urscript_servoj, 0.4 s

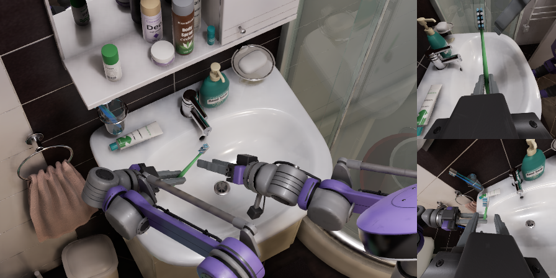R joints -33 -10 111 -18 28 62, 430 90 1020, 74 36 -57, -7 -80 -60, 36. L joints 18 25 114 53 100 -108, 467 154 938, 0 -80 -60, -100 0 0, 9. Torso joints 265. Camera -178 457 2480, 40 -24 -88, -48 -88 2
servoj([-0.5714, -0.1765, 1.9380, -0.3065, 0.4856, 1.0809]) # right
rq_move(139) # right
servoj([0.3226, 0.4279, 1.9882, 0.9270, 1.7386, -1.8874]) # left
rq_move(226) # left
set_torso([0.265])

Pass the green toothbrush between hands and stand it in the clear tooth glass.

servoj([-0.5573, -0.0557, 2.0018, -0.2727, 0.4810, 1.0501]) # right
rq_move(254) # left
